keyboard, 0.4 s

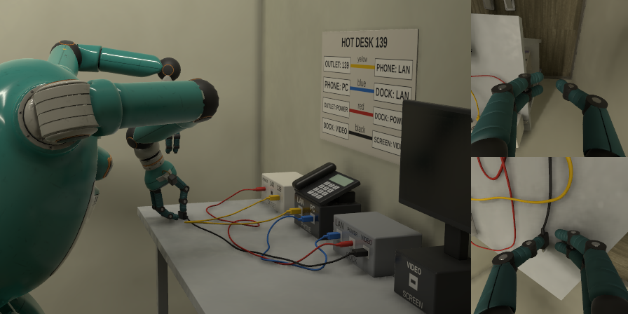R -155 442 1778, 36 89 27, -72 45 -53, 16, tips 0 -17 145, 12 17 147, -12 16 147. L -196 314 2053, 1 100 0, -27 0 96, 19, tips 0 19 146, 12 -17 146, -12 -17 147. Base. Camera 471, 0 17 99, 100 0 0

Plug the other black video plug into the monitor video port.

R> d8 f6 w6 x1
